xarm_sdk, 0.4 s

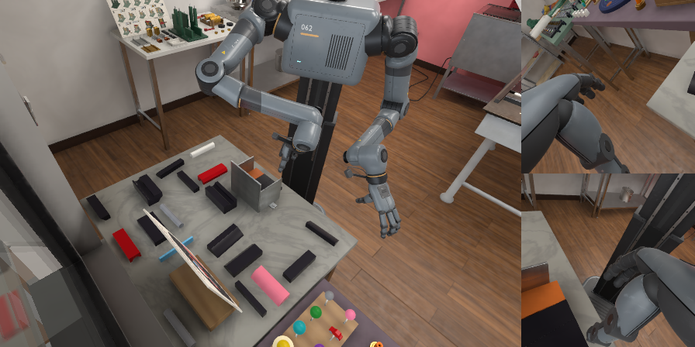R 313 -55 132, 9 -25 -96, -99 -10 -7, 71, tips 16 3 124, 28 90 125, 6 90 124, -13 40 67. L 413 292 64, -6 1 -100, -75 -66 4, 96, tips 17 29 114, 31 -121 114, 6 -122 115, -20 -122 112. Base. Camera 1138 67 854, -70 -17 -69, -29 95 6
right.set_servo_cartesian([313.3, -55.4, 132.3, -175.9, -14.9, -85.4])
right.set_gripper_position(632)
right.move_thumb(16.2, 2.6, 123.7)
right.move_index(27.5, 90.5, 125.1)
right.move_middle(5.6, 90.4, 124.3)
right.move_ring(-13.1, 40.5, 66.8)
left.set_servo_cartesian([412.6, 291.7, 64.4, 177.7, 2.4, -48.6])
left.set_gripper_position(850)
left.move_thumb(16.9, 28.9, 114.2)
left.move_index(30.8, -121.1, 113.9)
left.move_middle(5.6, -121.9, 114.8)
left.move_ring(-19.5, -121.9, 112.0)
base.move(0.0, 0.0, 0.0)

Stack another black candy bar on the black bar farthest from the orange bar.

right.set_servo_cartesian([324.8, -61.5, 150.0, -176.1, -15.5, -103.0])
right.set_gripper_position(633)
right.move_thumb(16.3, 2.6, 123.7)
right.move_index(27.5, 90.7, 125.1)
right.move_middle(5.6, 90.6, 124.4)
right.move_ring(-13.1, 40.5, 66.9)
left.set_servo_cartesian([412.7, 291.8, 64.4, 177.7, 2.4, -48.6])
left.move_thumb(16.4, 28.6, 114.1)
left.move_index(30.7, -120.4, 113.5)
left.move_ring(-19.7, -122.0, 111.9)
